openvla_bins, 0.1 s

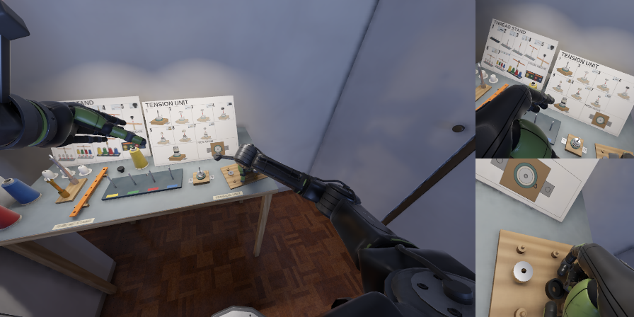R 25 76 724, 0 78 63, 12 -63 77, 24, tips 16 20 106, 17 74 107, 6 43 74, -10 40 66, -22 39 59. L -236 -58 342, 52 17 84, 74 39 -54, 96, tips 15 12 123, 21 -106 124, 4 -106 125, -13 -107 122, -28 -104 102. Camera 522, 0 -77 -63

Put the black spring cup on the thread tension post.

128 128 128 128 128 128 50 129 132 128 129 124 129 128 128 128 128 128 128 128 128 128 128 128 128 128 128 128 255 128 128 128 128 128 128 128 128 128 128 128 128 128 128 128
